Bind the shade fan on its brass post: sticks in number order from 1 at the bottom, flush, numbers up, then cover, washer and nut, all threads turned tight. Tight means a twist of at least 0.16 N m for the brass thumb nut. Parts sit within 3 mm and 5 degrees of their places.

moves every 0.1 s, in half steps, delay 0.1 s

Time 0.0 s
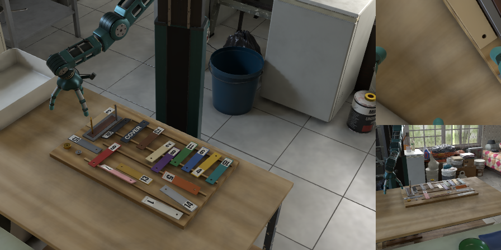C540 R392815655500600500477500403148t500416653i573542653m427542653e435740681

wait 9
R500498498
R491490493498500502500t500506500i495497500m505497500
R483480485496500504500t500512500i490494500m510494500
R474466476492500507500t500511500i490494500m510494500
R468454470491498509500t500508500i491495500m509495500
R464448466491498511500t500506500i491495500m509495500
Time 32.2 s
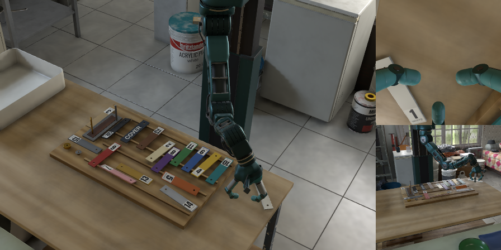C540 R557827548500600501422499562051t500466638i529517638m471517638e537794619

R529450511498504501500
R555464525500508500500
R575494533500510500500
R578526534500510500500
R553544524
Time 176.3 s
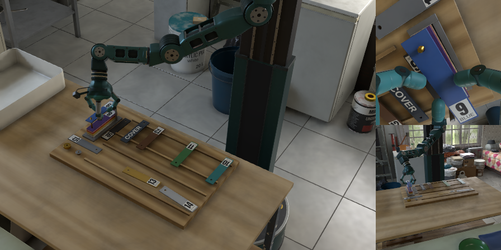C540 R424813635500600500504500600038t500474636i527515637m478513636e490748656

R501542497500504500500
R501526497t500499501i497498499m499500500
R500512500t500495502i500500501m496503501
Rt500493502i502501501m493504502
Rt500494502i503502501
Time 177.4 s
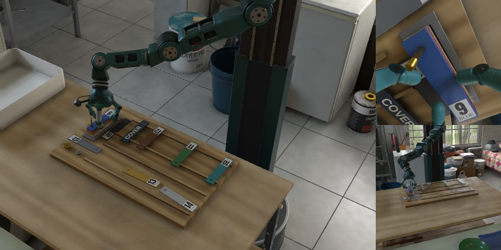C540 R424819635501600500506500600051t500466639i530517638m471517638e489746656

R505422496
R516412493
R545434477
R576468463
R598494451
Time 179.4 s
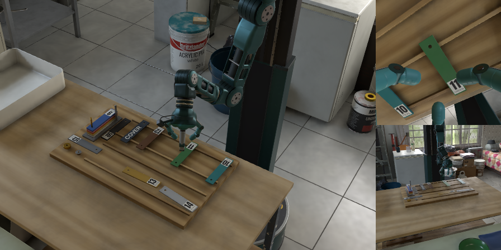C540 R508809591500600501507499600051t500466639i530517639m471517638e550789645

R601510448
R599512449
R591524451
R581538459
R552546473
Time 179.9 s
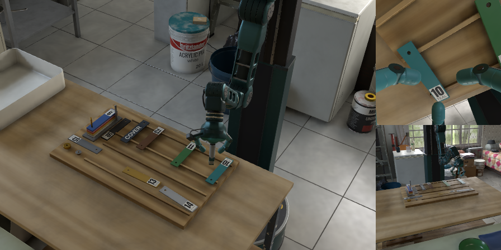C540 R532813578500600501507499600051t500466639i530517639m471517638e558791645

R525544488
R507528496
R502512499
hold
hold
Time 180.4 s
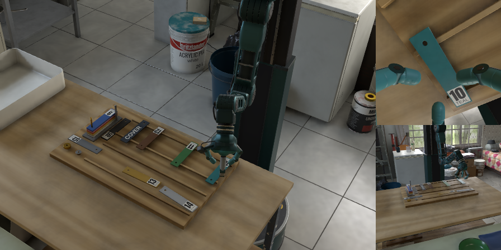C540 R538820575500600500507500600051t500466639i530517639m471517638e560791648

R498518501
R498536501
R499538503
R500526500
R500518500
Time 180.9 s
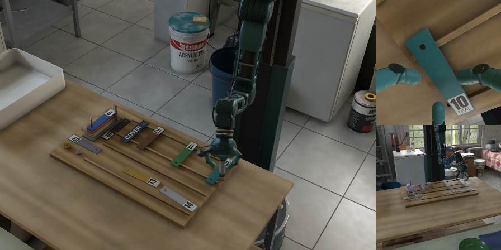C540 R538826575500600500507500600051t500466639i530517639m471517638e561792650

R500512500
hold
hold
R500500500t500503498i497498498m502499498
Rt500506498i495497498m504498498
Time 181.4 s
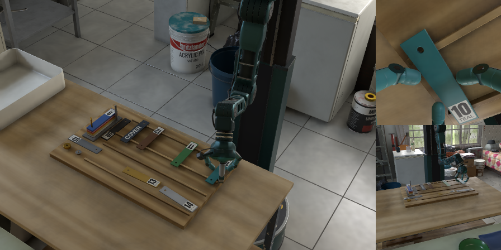C540 R538828575500600500507500600050t500467638i529517638m471517638e561792651

Rt500504498m504498498
Ri497498499m503498499
Ri500500499m504497500
Rt500501500
Rt500503500i498499499m501499499
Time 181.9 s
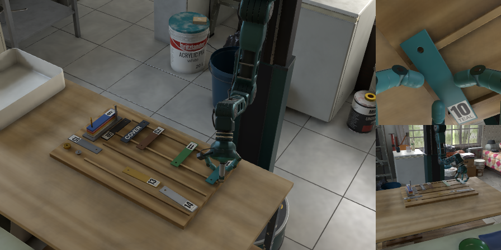C540 R538828575500600500507500600042t500471636i527515636m476514637e561792651

Rt500505499i494497498m503499498
hold
hold
R500498500
R498480501
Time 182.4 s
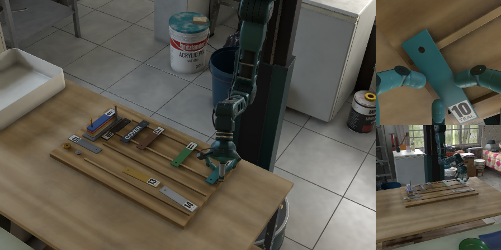C540 R538828575500600500507500600039t500473636i526515636m477513636e561792651

R495458504
R478436509
R460424519
R444416527t500501499m501500499
R435418532
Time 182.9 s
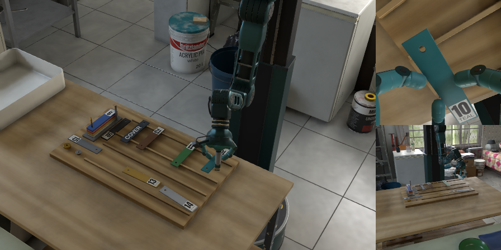C540 R531812579500600500507500600039t500474636i526515637m477513636e557791645

R421432536t500502499i494497497m502499499
R409452542
R400474547502498499500
R396490549t500501500i495497498m501500500
R396496549
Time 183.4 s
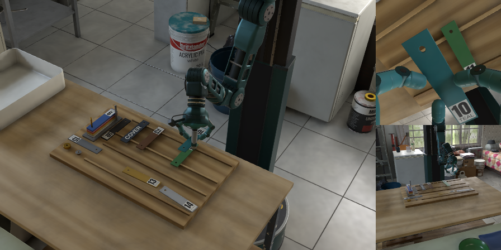C540 R507802590501600500506500600039t500474636i527515637m477513636e544788641

R395496551m501500500
R397496551i495497497
R397496551
R396496549501498502500
R396496549
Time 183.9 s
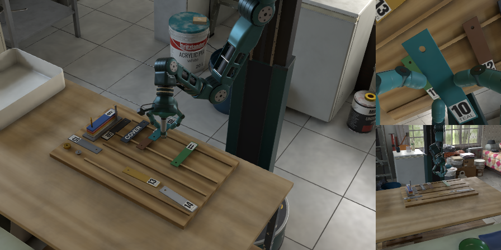C540 R481801603501600500505500600039t500474636i527515637m477513636e529782643

R396496549
R397496551
R397496551i494497497m501500499
R396496549i494497497m502500499
R396496549t500502499i493497497m502500499
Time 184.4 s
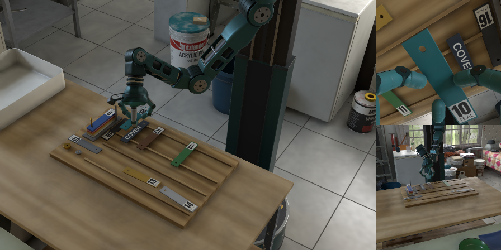C540 R454800616501600500505500600039t500474636i527515637m477513636e511772647

R398496550m502500499
R402496547499498503500m502500499
R409498542m502500499
R427498534
R449498525
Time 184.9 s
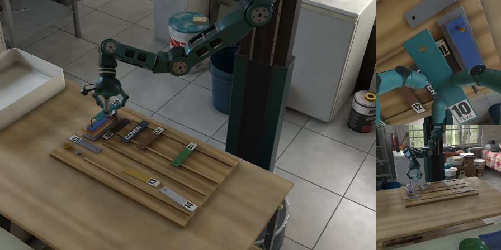C540 R430799627501600500504500600039t500474636i527515637m477513636e495755652

R475498512
Rt500501500i494497497m502501500
Ri495498497m501501500
Ri495498497m501501500
R500502500i495498497m501501499
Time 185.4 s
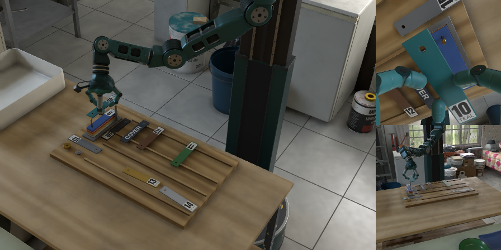C540 R427799629500600500504500600039t500474637i527515636m477513636e493752653

R500510500i494498498m501501500e497506499
R500522500i494498498m501501500e497520499
R500528500i495498498m501501500e497528499
R500522500t500500499i494497497m501501499e497524499
Ri494497497m501501499e497510499
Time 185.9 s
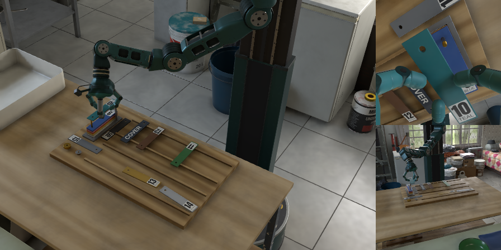C540 R427804629500600500504500600039t500474637i526515636m477513636e492756653

Ri494497497m501501499
Ri495498497m501501500
Rt500501500i494497497m502501500
R502502499t500502500i494497497m502500500
R497504505i493497497m503500499
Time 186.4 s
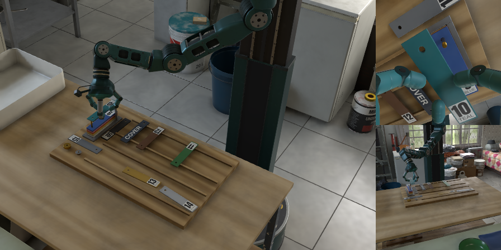C540 R427804629500600500504500600039t500474636i526515636m477514636e493757653

R490508520501500497500i494497497m502500499
R485510530t500501500i495498498m501501500
R486508528i495498498m501501500
R492506520500498500500t500501499i495498498m501501500
R495504510i494498498m502501500
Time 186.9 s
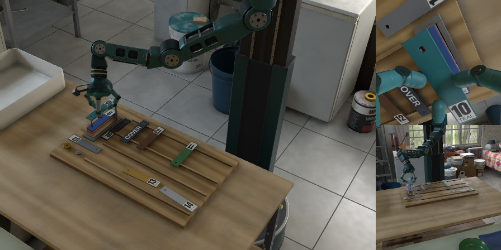C540 R424806635501600500503500600039t500474637i526515636m477514636e490753656

R499508503i494498497m502501499
R499514498i494498497m502501499
R502516499i494498497m502501499
R502510499i495498498m502501500
Ri495498498m502501500
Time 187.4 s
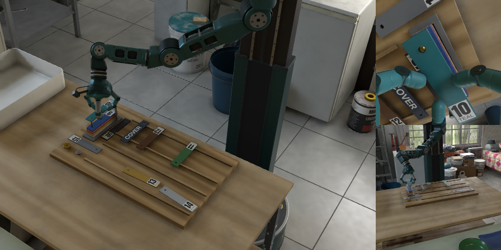C540 R424809635501600500503500600039t500474636i526515636m477514636e490753656

Ri495498498m502501500
Ri494498497m502501499
R500508500i494498497m502501499
R500528500499500503500i494498497m502501499
R500544500i495498498m502501500
R502544499500502500500i495498498m502501500
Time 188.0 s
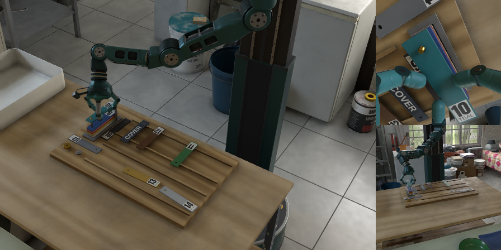C540 R424813635500600500503500600039t500474636i526515636m477514636e490753656

R501532497i497499499m501500500
R501518497t500501500i499500500
R500508500t500499500i501500500m499500500
Rt500498500i501501500m498501500
Rt500497500i502501502m497502500
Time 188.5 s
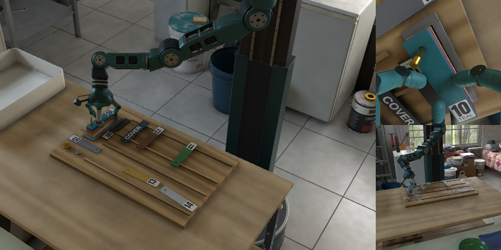C540 R424819635500600500504500600040t500473636i527515636m476514636e490753656

R500500500t500495501i504502504m496502501
Rt500495502i502501503m496502502
Rt500496502i501500500
hold
R502490499
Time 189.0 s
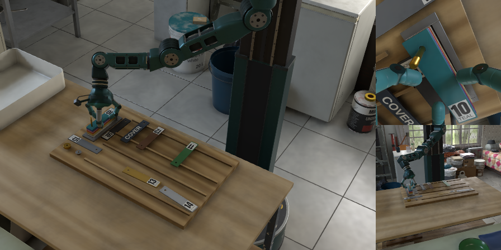C540 R424819635500600500504500600050t500467639i529517639m472516638e490753656

R502468499
R504442499
R507418496
R527422487
R560452472500500500500
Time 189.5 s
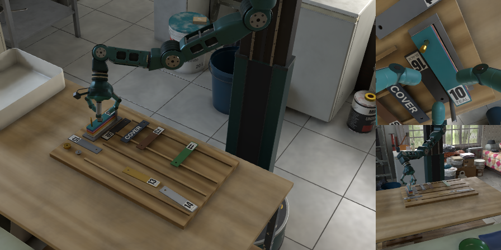C540 R425806634500600500504500600050t500467639i529517639m471516638e492756655

R590486460
R602506452
R604512451
R604516451
R601516455
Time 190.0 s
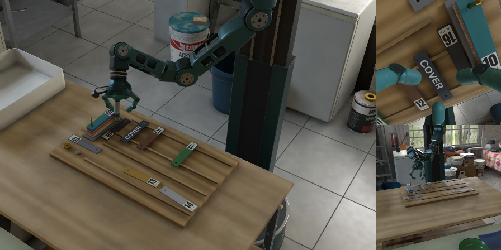C540 R448803623499600500504500600050t500467639i529517639m471516638e510776650

R600516453
R600516453
R602516452
R600514453
R600514453
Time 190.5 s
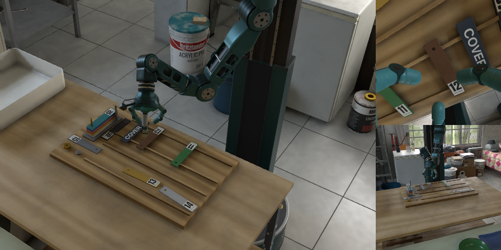C540 R474807611499600500504500600050t500467639i529517639m471516638e528787646

R599514455
R601516455
R595522456
R584536460
R562544471
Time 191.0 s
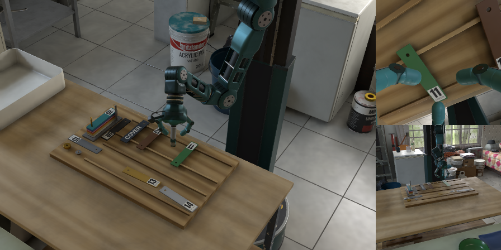C540 R499812599500600500504500600050t500467639i529517639m471516638e545794647

R537546484
R515538493
hold
R500506500
hold
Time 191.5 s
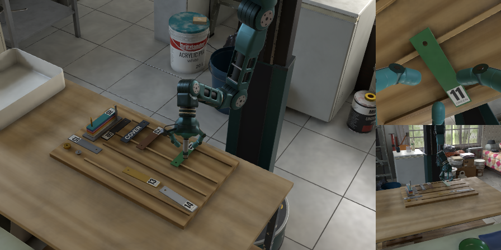C540 R506820596500600500504500600050t500467639i529517639m471516638e551795649

hold
R500518500
R498536501
R501540502
R501528502
